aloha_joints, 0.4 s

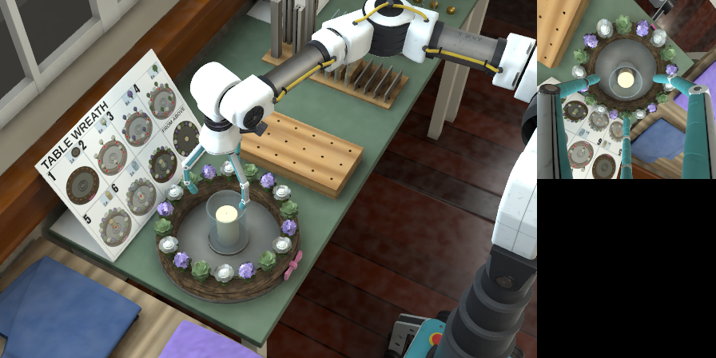R joints 95 -4 -91 72 93 -89 -24, 597 179 991, 0 1 -100, -18 98 1, 113, tips 0 -63 199, 55 32 199, -55 31 200. Torso joints 373. Base. Camera -1 936 2229, 33 -52 -78, -85 -53 -1
[1.655, -0.071, -1.591, 1.253, 1.628, -1.558, -0.423, 0.65, 0.000, -0.063, 0.199, 0.055, 0.032, 0.199, -0.055, 0.031, 0.200, 0.373, 0.000, 0.000, 0.000]

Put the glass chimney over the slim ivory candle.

[1.668, -0.075, -1.575, 1.242, 1.639, -1.579, -0.430, 0.65, 0.000, -0.063, 0.199, 0.055, 0.032, 0.199, -0.054, 0.032, 0.200, 0.373, 0.000, 0.000, 0.000]
